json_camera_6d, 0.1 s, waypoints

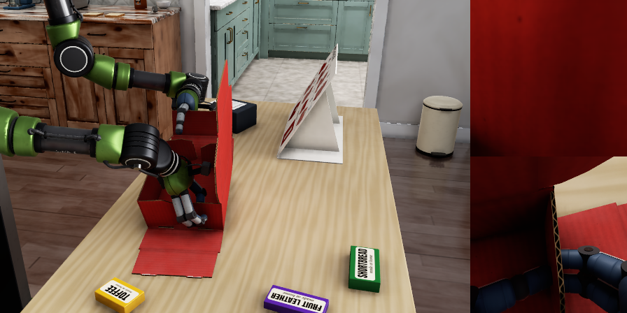R -72 141 1093, 44 85 29, -24 42 -88, 0, tips 0 -3 125, 12 10 130, -12 10 130. L -136 -40 1277, -6 88 -48, -5 -48 -88, 110, tips 0 60 145, 12 -68 145, -12 -67 144. Base. Camera 600, 0 -91 -41
{"right": {"position": [-0.072, 0.141, 1.093], "rotation": [0.867, -0.314, -0.386, -0.237, 0.422, -0.875], "gripper": 0.000, "thumb": [0.000, -0.003, 0.125], "index": [0.012, 0.010, 0.130], "middle": [-0.012, 0.010, 0.130]}, "left": {"position": [-0.136, -0.040, 1.277], "rotation": [0.997, 0.032, -0.073, -0.049, -0.479, -0.876], "gripper": 0.110, "thumb": [0.000, 0.060, 0.145], "index": [0.012, -0.068, 0.145], "middle": [-0.012, -0.067, 0.144]}, "base": [0.000, 0.000, 0.000]}

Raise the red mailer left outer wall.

{"right": {"position": [-0.074, 0.149, 1.098], "rotation": [0.875, -0.300, -0.380, -0.234, 0.426, -0.874], "gripper": 0.000, "thumb": [0.000, 0.008, 0.119], "index": [0.012, -0.004, 0.123], "middle": [-0.012, -0.005, 0.122]}, "left": {"position": [-0.135, -0.037, 1.273], "rotation": [0.997, 0.031, -0.071, -0.047, -0.487, -0.872], "gripper": 0.082, "thumb": [0.000, 0.047, 0.147], "index": [0.012, -0.050, 0.148], "middle": [-0.012, -0.050, 0.148]}, "base": [0.000, 0.000, -0.001]}
